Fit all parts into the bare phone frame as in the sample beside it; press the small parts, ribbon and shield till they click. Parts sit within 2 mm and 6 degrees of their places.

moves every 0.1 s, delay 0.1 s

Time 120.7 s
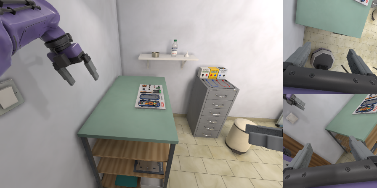C529 R574563309421527555561540568094e633582204 L445545358524594523597477495094e454512267 E513529

hold
R499500500500500499500
R498501502500499496500
R495503506500496491500
R491506510500494485500
R485508514500490480500
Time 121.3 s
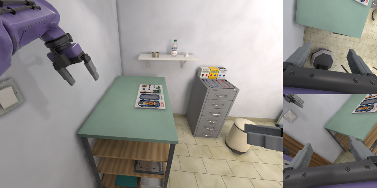C529 R573564311422533553562535570094e633578208 L445545358523594523597477495094e454512267 E513529

R479508516501487476500e499465539
R472508518501484474500e496466548
R464509519502481475500e491469555
R459508518502480477500e486472558
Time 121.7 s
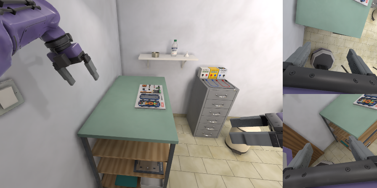C529 R566567316426553541558519579094e633568219 L445545358523594523597477495094e454512267 E513529

R456508515502479480500e482479558
R456507511502480484500e480487555
R459507508501482489500e480493547
R467505505501486493500e483496536
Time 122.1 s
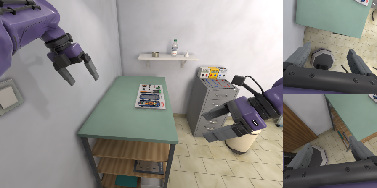C529 R548570322435573522534502594094e625558245 L445545358523594523597477495094e454512267 E513529

R477503503501490496500e488498523
R488501501501495498500e493500513
hold
R499500499500500500500
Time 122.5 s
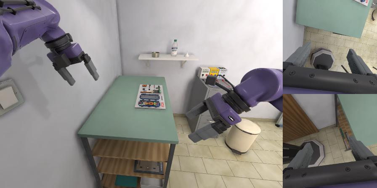C529 R540571323437577515523500597094e621558252 L445545358523594523597477495094e454512267 E513529

hold
R500500500
hold
B501500495
B501500486
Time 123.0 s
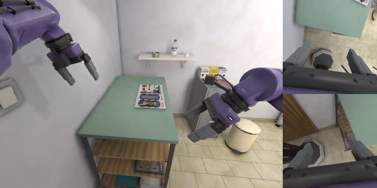C529 R539571323437576515523500597094e621558252 L445545358524594523597477495094e454512267 E513529

B502500475
R502500499 B503500465
L502499500 B505500456
R502500500 B506500448
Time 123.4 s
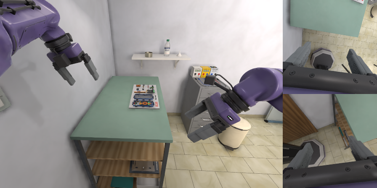C529 R540571323437577515523500597094e622558250 L445545358524594523597477495094e455512268 E513529

L502500501 B506500441
R501500500 B506500435
B507500429
B508499425
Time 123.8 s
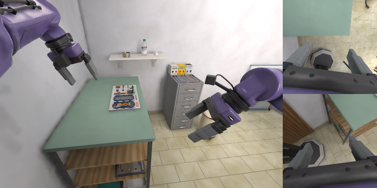C529 R540571323437577515523500597094e623558249 L445545358524594523597477495094e455512268 E513529

B508499421
L501500500 B509499420
B509499419
B508499420
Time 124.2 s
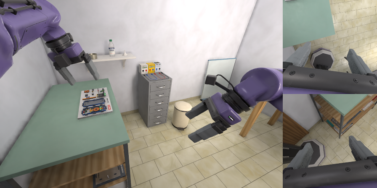C529 R540571323437576515523500597094e622558252 L445545358524594523597477495094e454512267 E513529

B508499422
B508499425
B507499430
B506499435
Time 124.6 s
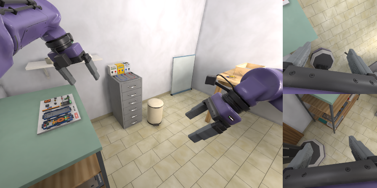C529 R540571323437576515523500597094e622558249 L445545358523594523597477495094e455512268 E513529

B506500442
B505500450
L498500500 B504500458
B503500467
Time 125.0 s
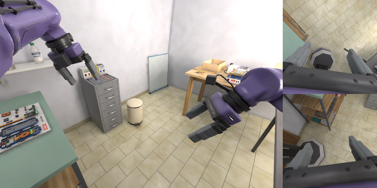C529 R540571323437576515523500597094e621558252 L445545358523595523597477495094e454512267 E513529

L498500499 B503500477
R498500500 B502500487
L498500499
B504500501
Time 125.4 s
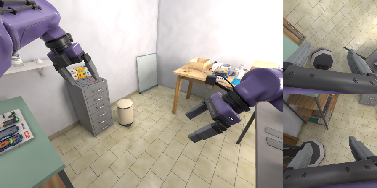C529 R540571323437576515523500597094e621558252 L445545358523594523597477495094e453512267 E513529

B509500504
B515500506
B521500507
B526500509
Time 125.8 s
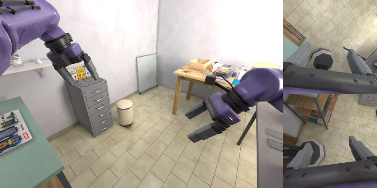C529 R540571323437576515523500597094e622558253 L445545358524594523597477495094e454512267 E513529

B531500511
B536500512
B541500513
B546501515
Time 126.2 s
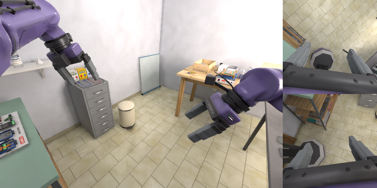C529 R540571323437576515523500597094e622558255 L445545358524594523597477495094e454512269 E513529

B550501517
B554501517
B558501517
B561501518
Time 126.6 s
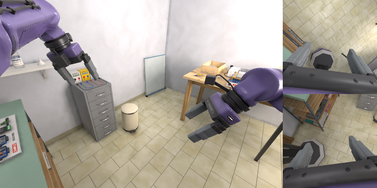C529 R540571323437576515523500597094e622558256 L445545358524594523597477495094e454512270 E513529

R500500501 B564501519
B567501521
R499500501 B569501522
B571502522
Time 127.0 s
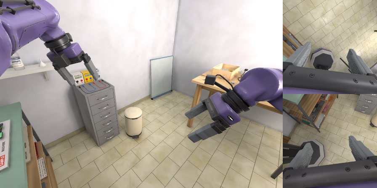C529 R539571323437576515523500597094e622558257 L445545358523594523597477495094e454512270 E513529

B572502523
L499500500 B574502522
B574501521
B574502522
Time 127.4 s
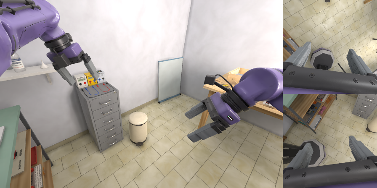C529 R539571323437576515523500597094e622558257 L445545358524594523597477495094e454512270 E513529

B574502523
B574502522
B573501521
B571502522
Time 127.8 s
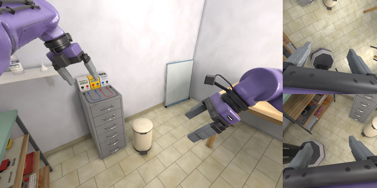C529 R539571323437576515523500597094e622558257 L445545358524594523597477495094e454512270 E513529

B569502522
B567501520
B565501518
L501500500 B561501519
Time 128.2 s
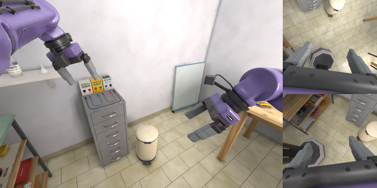C529 R539571323437577515523500597094e621558252 L445545358524594523597477495094e454512266 E513529

B558501518
B554501516
B550501516
B546501514
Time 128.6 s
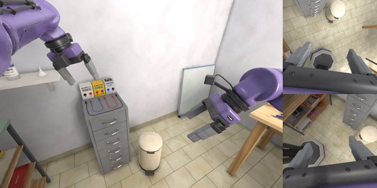C529 R539571323437576515523500597094e621558252 L445545358523594523597477495094e453512266 E513529

B542501512
B537501511
B531501509
R500499498 B526500507
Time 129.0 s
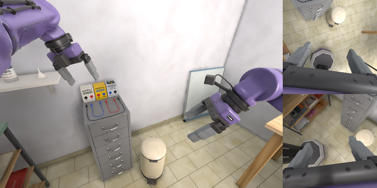C529 R539571323437576515523500597094e621558253 L445546358523595523597477495094e454512267 E513529

B521500505
B516500505
B510500504
B505500502
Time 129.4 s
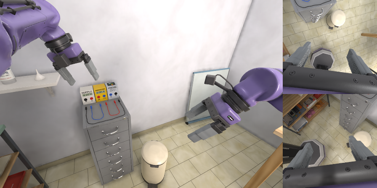C529 R539571323437576515523500597094e621558252 L445545358523594523597477495094e453512266 E513529

B502500504
B502500509
B504500516
B507500522
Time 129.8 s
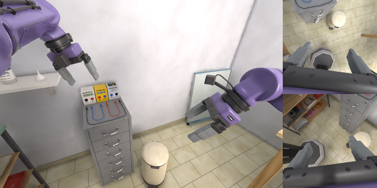C529 R540571323437576515523500597094e621558252 L445545358523594523597477495094e453512267 E513529

R499501502 L498501501 B510501529
B512501535
B513501540
B515501544
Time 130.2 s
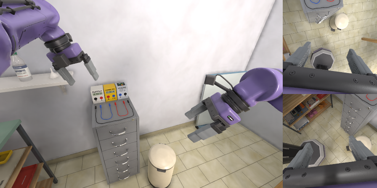C529 R539571323437576515523500597094e621558255 L445545358523594523597477495094e453512266 E513529

R499499500 B517501550
R499500501 B519501556
B521501561
L498500501 B523502565
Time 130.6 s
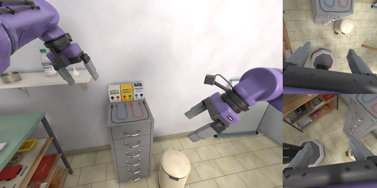C529 R539571323437576515523500597094e620558256 L445545358523594523597477495094e452512267 E513529

R499500500 B524502569
B524502572
B525502575
B526502578
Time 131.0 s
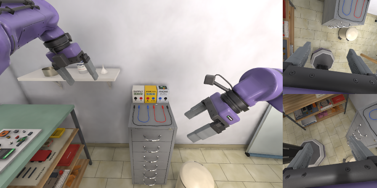C529 R539571323437576515523500597094e621558252 L444545358523594523597477495094e453512267 E513529

L499500499 B527502580
B528503582
B529503584
B528503583
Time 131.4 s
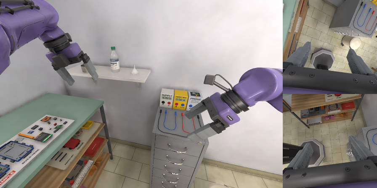C529 R539571323437576515523500597094e621558252 L444545358523594523597477495094e453512267 E513529

B528503582
R499499499 B528503582
B528503581
B527503580
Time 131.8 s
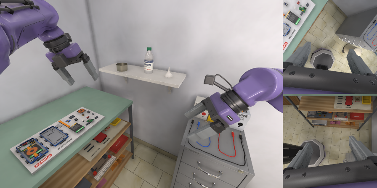C529 R539571323437576515523500597094e620558258 L444545358524594523597477495094e452512267 E513529

B526503578
B525503575
B524502571
B523502567
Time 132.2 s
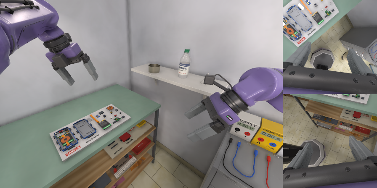C529 R539571323437576515523500597094e621558252 L444545358524594523597477495094e453512266 E513529

B522502564
B521502560
L500500500 B519502554
R500500499 B517502549
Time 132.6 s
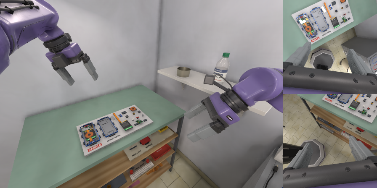C529 R539571323437576515523500597094e621558252 L444545358524594523597477495094e453512266 E513529

B515502544
L501499499 B513502539
B511501533
B509501527
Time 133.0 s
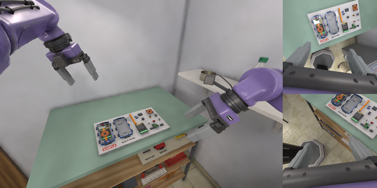C529 R539571323437577515523500597094e621558254 L444545358524594523597477495094e453512266 E513529

R501499499 B507501521
B505501516
R502499499 L501500499 B502501510
hold
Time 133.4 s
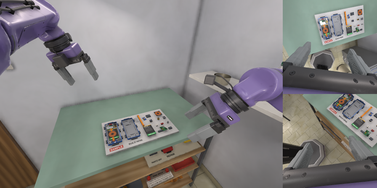C529 R539571323437577515523500597094e621558252 L445545358524594523597477495094e453512266 E513529

R501500499 L501499499
hold
hold
hold
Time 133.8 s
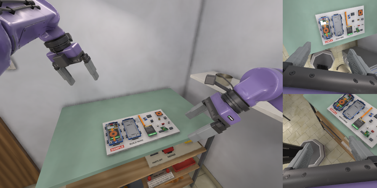C529 R540571323437576515523500597094e621558252 L445545358523594523597477495094e453512267 E513529

hold
hold
hold
B501500502
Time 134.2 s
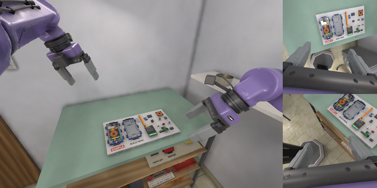C529 R540571323437576515523500597094e621558252 L445545358524594523597477495094e453512267 E513529

B503500510
B506500522
B509500535
L497501501 B512500546
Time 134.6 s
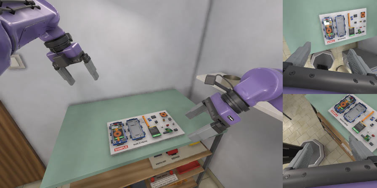C529 R539571323437576515523500597094e621558250 L445545358523594523597477495094e454512267 E513529

R498500501 B515501555
R498500501 B518501562
B519501566
B519501569
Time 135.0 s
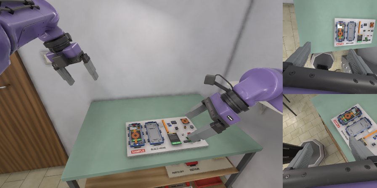C529 R539571323437576515523500597094e622558248 L444545358523594523597477495094e454512267 E513529

B518501570
B517501568
B516501563
B515501556
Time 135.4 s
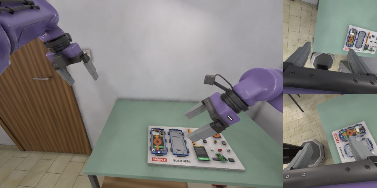C529 R539571323437577515523500597094e621558252 L444545358524594523597477495094e453512266 E513529

B512501546
B508501535
B505500523
R501499497
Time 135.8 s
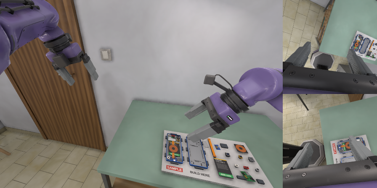C529 R539571323437577515523500597094e621558252 L444545358524594523597477495094e453512266 E513529

R502499498 L502499499
R502500499
hold
hold
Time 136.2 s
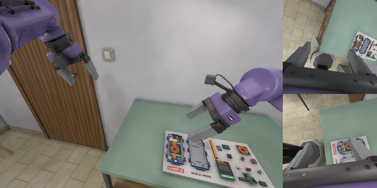C529 R540571323437576515523500597094e621558252 L445545358523594523597477495094e453512267 E513529

hold
hold
hold
hold
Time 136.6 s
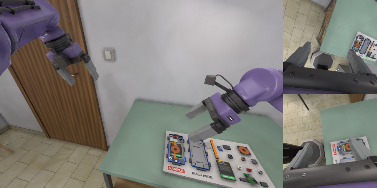C529 R540571323437576515523500597094e621558252 L445545358524594523597477495094e453512267 E513529

hold
E498501
E481510
E452526
E419543
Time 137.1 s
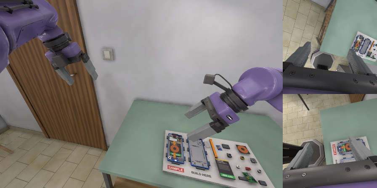C530 R536571325437576512519500598094e620557257 L440545356523594524597477499094e452512265 E511530

E396555
E391558
E407549
E439532
